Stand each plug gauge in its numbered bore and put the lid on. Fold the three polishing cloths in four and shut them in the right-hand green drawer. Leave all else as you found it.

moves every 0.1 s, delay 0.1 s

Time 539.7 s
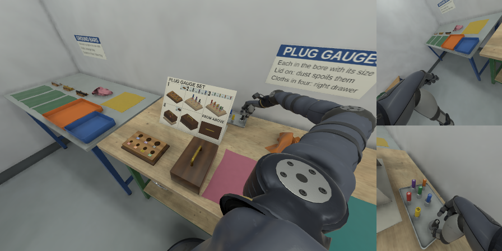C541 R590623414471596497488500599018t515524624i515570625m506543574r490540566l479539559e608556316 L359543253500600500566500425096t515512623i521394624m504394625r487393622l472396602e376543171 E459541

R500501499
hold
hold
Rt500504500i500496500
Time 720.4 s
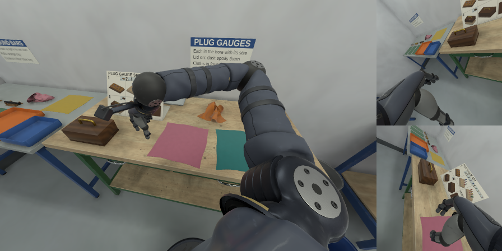C541 R459579333500600501434500575046t515517624i524577625m506578625r490540566l479539560e546537353 L374579259500600500566500425096t515512623i521394624m504394625r487393622l472396602e376556167 E459541

B465500500
B475500500
B487500500
B497500498
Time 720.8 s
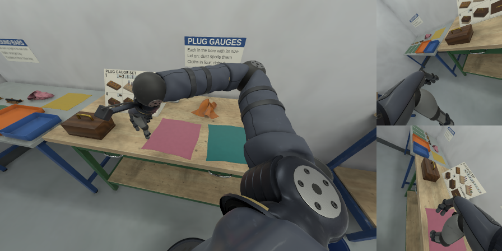C541 R459579333500600501434499575046t515517624i524577625m506578625r490540566l479539560e547537352 L374579259500600500566500425096t515512623i521394624m504394625r487393622l472396602e377556166 E459541

B503500491
B506500480
R501501501 B508500469
L502499501 B510500459
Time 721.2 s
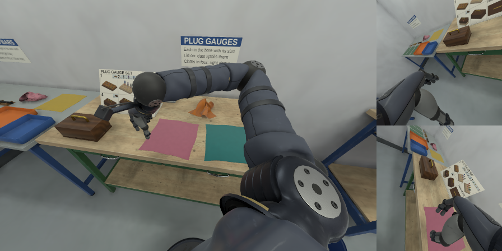C541 R459580333500600500434500575046t515517624i524577625m506578625r490540566l479539560e547537351 L374580259500600500566500425096t515512623i521394624m504394625r487393622l472396602e379556163 E459541

R502500501 B513499450
R501500501 L500500502 B516499441
B517499435
L500500502 B519499430
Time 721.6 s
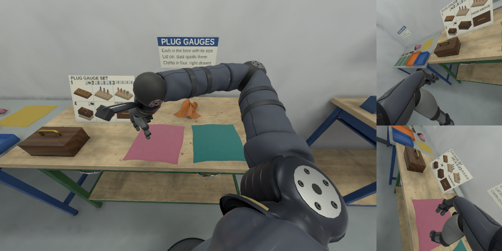C541 R459580333500600500434500575046t515517624i524577625m506578625r490540566l479539560e546537351 L374580260500600500566500425096t515512623i521394624m504394625r487393622l472396602e380556161 E459541

B520499425
B521499421
R501500501 L501500501 B521498418
R501500501 B521498418
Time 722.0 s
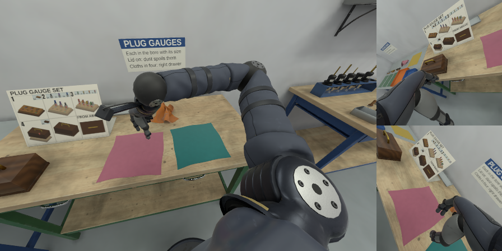C541 R459580333500600500434500575046t515517624i524577625m506578625r490540566l479539560e545537351 L374579260500600500566500425096t515512623i521394624m504394625r487393622l472396602e380556160 E459541

B521498420
B521498423
B520499426
B518499432
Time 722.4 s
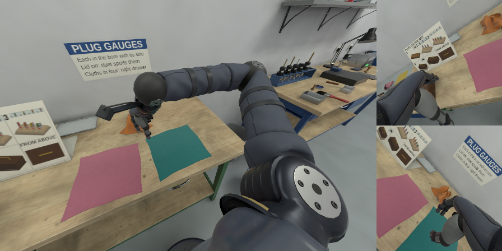C541 R459580334500600500434500575046t515517624i524577625m506578625r490540566l479539560e546537351 L374580260500600500566500425096t515512623i521394624m504394625r487393622l472396602e380556161 E459541

B516499438
B514499445
B512499454
L500500498 B510499463
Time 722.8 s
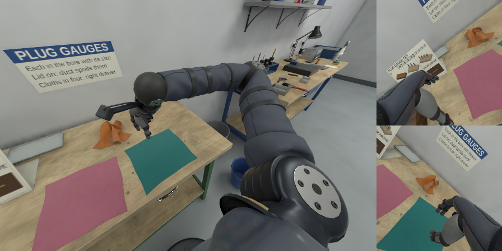C542 R459580333500600500434500575046t515517624i524577625m506578625r490540566l479539560e547537351 L374580260500600500566500425096t515512623i521394624m504394625r487393622l472396602e379556162 E459541

R499499498 B507499473
L500500498 B505500484
R499499498 L500499497 B502500493
hold
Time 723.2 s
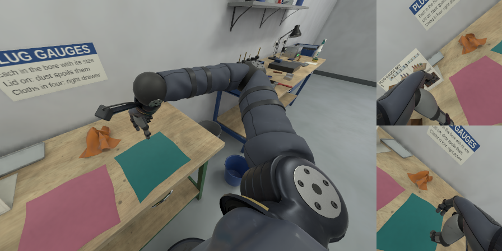C542 R459580333500600500434500575046t515517624i524577625m506578625r490540566l479539560e548537350 L374580259500600500566500425096t515512623i521394624m504394625r487393622l472396602e378556164 E459541

hold
hold
hold
hold
